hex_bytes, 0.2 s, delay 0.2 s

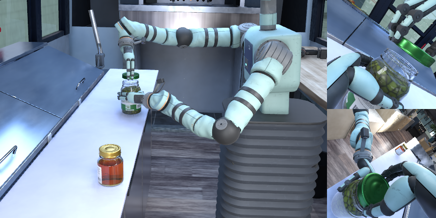R -128 360 1467, 0 100 0, 14 0 -99, 63, tips 13 2 105, 18 78 105, 3 77 105. L -125 440 1465, -25 14 96, 97 0 25, 80, tips 14 6 105, 16 -89 104, 2 -85 106. Camera 1434, 1 33 95, 100 -2 0

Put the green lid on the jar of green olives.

7FF8058007FA80980366B8008008008008008008008008007FF800807800800800325800800800800800800800800800
